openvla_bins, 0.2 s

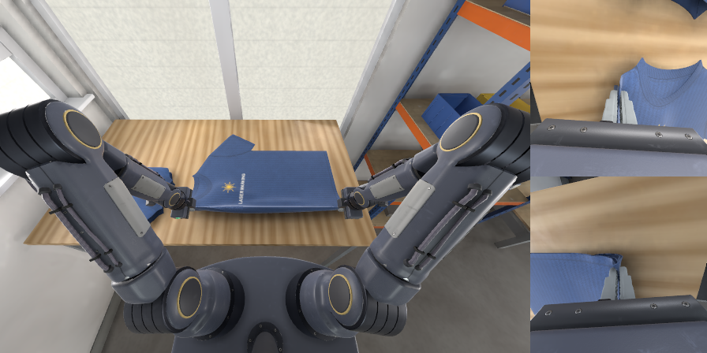R 316 131 768, 0 35 94, 0 94 -35, 4. L -305 131 768, 0 35 94, 0 -94 35, 4. Base. Head 0 54. Camera 754, 0 -58 -81

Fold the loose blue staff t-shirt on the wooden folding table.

128 140 128 128 128 128 4 128 141 128 128 128 128 2 128 128 128 128 128
